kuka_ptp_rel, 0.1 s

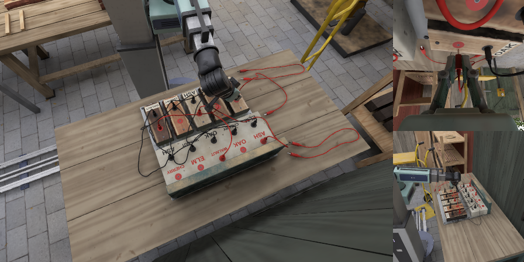R joints 83 81 40 40 32 -96 -114, 228 -465 920, 50 29 -82, -50 86 0, 11. Torso joints 696. Base. Camera 14 -905 1606, 5 41 -91, 99 -13 -1

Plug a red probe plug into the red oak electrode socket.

PTP_REL {A1 0.00, A2 -0.60, A3 0.4, A4 0.5, A5 -0.03, A6 0.51, A7 -0.32}
GRIP(0.0)
